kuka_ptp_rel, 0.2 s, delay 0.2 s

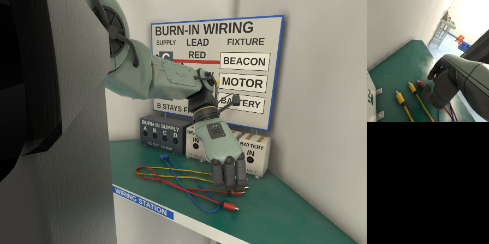R joints 45 12 68 -31 -102 141, 270 -370 26, -1 -18 -98, -100 5 0, 7, tips 22 38 128, 24 75 131, 8 52 89, -14 48 80. Torso joints 824. Base. Camera -172 -136 327, 93 -24 -28, -24 -97 2

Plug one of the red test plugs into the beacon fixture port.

PTP_REL {A1 0.27, A2 1.67, A3 -4.47, A4 0.60, A5 1.78, A6 1.96}
GRIP(7.0)
